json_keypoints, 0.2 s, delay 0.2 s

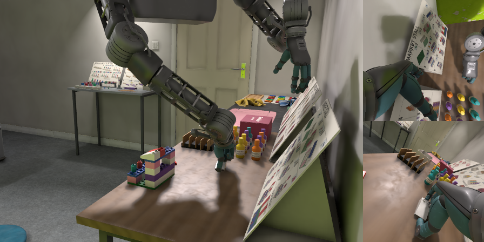R 256 106 5, -8 7 -99, -78 62 11, 35, tips 16 13 111, 15 82 113, 6 43 74, -10 40 66. L 302 305 308, -46 0 -89, -89 0 46, 96, tips 15 12 123, 21 -106 124, 4 -106 125, -13 -107 122. Base. Camera 1121 -364 390, -91 34 -22, 34 94 2
{"right": {"points": [265.9, 97.3, 124.3, 277.8, 89.2, 2.1, 235.0, 123.0, 8.0], "thumb": [16.2, 12.5, 111.2], "index": [15.2, 81.5, 112.8], "middle": [6.2, 43.3, 74.2], "ring": [-9.8, 39.9, 65.6]}, "left": {"points": [357.5, 304.8, 414.1, 250.8, 304.8, 334.3, 353.8, 304.7, 280.9], "thumb": [15.1, 12.0, 123.1], "index": [21.1, -105.7, 124.2], "middle": [4.0, -106.2, 125.3], "ring": [-12.6, -106.9, 121.5]}, "base": [0.0, 0.0, 0.000]}

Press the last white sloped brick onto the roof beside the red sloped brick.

{"right": {"points": [265.7, 96.3, 121.4, 267.5, 96.2, 0.4, 243.3, 115.2, 4.0], "thumb": [16.7, 33.5, 104.7], "index": [18.1, 60.4, 104.5], "middle": [6.2, 43.3, 71.7], "ring": [-9.9, 39.9, 62.6]}, "left": {"points": [357.1, 305.2, 414.4, 250.4, 305.2, 334.6, 353.4, 305.2, 281.2]}, "base": [-0.1, 0.1, 0.000]}
